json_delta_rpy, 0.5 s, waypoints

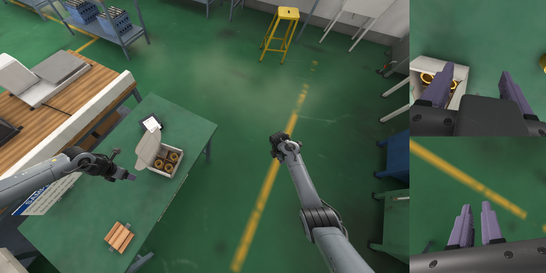R 504 -435 900, -17 -40 -90, -95 -16 26, 16. L 406 399 948, 3 -15 -99, 35 93 -13, 70. Base. Head 0 63. Camera 223 0 1745, 45 0 -89, 0 -100 0

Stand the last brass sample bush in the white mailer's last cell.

{"right": {"position": {"x": 0.4, "y": -0.4, "z": -0.1}}, "left": {"position": {"x": 50.6, "y": 122.9, "z": -44.2}, "rotation": {"roll": 10.1, "pitch": 7.9, "yaw": -34.7}}, "base": {"forward": 0.1, "left": 0.0, "turn_left": 0.0}, "head": {"pan": -0.9, "tilt": 0.0}}
